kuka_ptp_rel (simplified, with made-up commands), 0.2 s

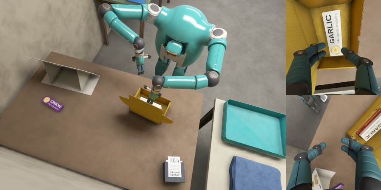R joints 102 72 -84 130 94 -73 37, 370 -157 178, 7 8 -99, 72 68 10, 39, tips 0 -28 146, 12 27 146, -12 28 147. L joints 96 35 -75 80 87 -85 56, 525 31 130, 3 -2 -100, -99 15 -3, 39, tips 0 29 146, 12 -28 147, -12 -27 146. Torso joints 464. Base. Camera 1024 154 1146, -44 -18 -88, -46 89 5

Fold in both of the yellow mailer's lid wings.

R: PTP_REL {A1 0.04, A2 1.19, A3 0.63, A4 -3.60, A5 1.77, A6 1.87, A7 -24.75}
R: GRIP(34.5)
R: SET_thumb({thumb_x 0.0, thumb_y 2.0, thumb_z 0.1})
R: SET_index({index_x 0.0, index_y -0.9, index_z 0.0})
R: SET_middle({middle_x 0.0, middle_y -0.8, middle_z 0.1})
L: PTP_REL {A1 -0.20, A2 6.71, A3 1.48, A4 6.92, A5 0.56, A6 0.75, A7 -15.29}
L: GRIP(34.9)
L: SET_thumb({thumb_x 0.0, thumb_y -1.0, thumb_z 0.1})
L: SET_index({index_x 0.0, index_y 0.8, index_z 0.0})
L: SET_middle({middle_x 0.0, middle_y 1.9, middle_z 0.0})
